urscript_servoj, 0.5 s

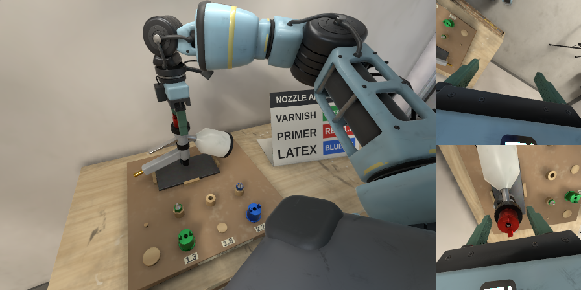R joints 151 42 -112 84 -69 92 150, 570 -292 206, 0 -1 -100, -92 38 0, 69. L joints 167 37 -86 95 -48 115 -111, 390 185 419, 0 0 -100, 0 100 0, 110. Torso joints 344. Base. Head -46 38. Camera 196 -62 458, 56 -57 -61, -71 -70 0
servoj([2.6328, 0.7408, -1.9506, 1.4675, -1.2053, 1.6020, 2.6210]) # right
rq_move(94) # right
servoj([2.9109, 0.6494, -1.5049, 1.6600, -0.8369, 2.0079, -1.9385]) # left
rq_move(0) # left
set_torso([0.344])
set_base([0.000, 0.000, 0.0000])
set_head([-0.7943, 0.6552])

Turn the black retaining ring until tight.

servoj([2.7143, 0.6990, -1.8688, 1.3595, -1.1497, 1.7619, 2.4160]) # right
rq_move(43) # right
set_base([0.000, 0.000, -0.0002])
